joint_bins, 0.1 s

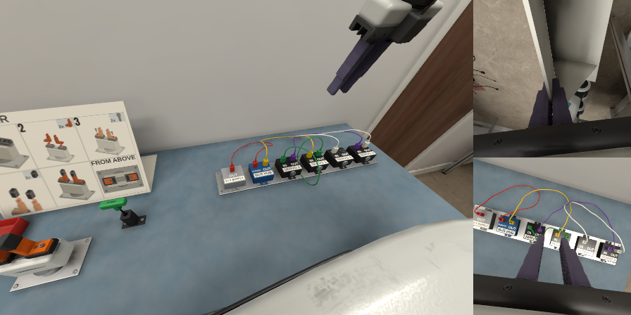R joints 113 72 -73 100 96 -112 30, 436 -409 1170, 29 0 -96, 0 -100 0, 28. L joints 71 112 -119 69 125 -83 -141, 18 616 809, -21 -49 -85, 96 5 -27, 3. Torso joints 362. Base. Head -20 46. Camera 147 -27 1332, 65 -24 -72, -34 -94 0

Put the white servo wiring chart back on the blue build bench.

128 128 128 128 128 128 128 56 128 128 128 128 128 128 128 1 128 121 128 128 128 128
